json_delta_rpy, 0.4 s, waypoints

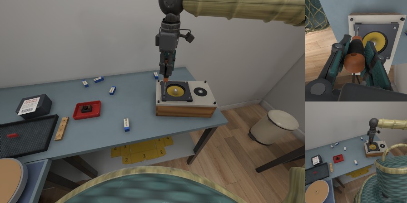R 597 -31 294, -1 -1 -100, 96 -28 -1, 30. Base. Head 3 46. Camera 131 4 569, 69 4 -72, 6 -100 0

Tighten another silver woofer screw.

{"arm": {"position": {"x": 1.7, "y": -1.0, "z": 0.0}, "rotation": {"roll": 0.5, "pitch": 0.2, "yaw": 49.0}, "grip": 0.00}}
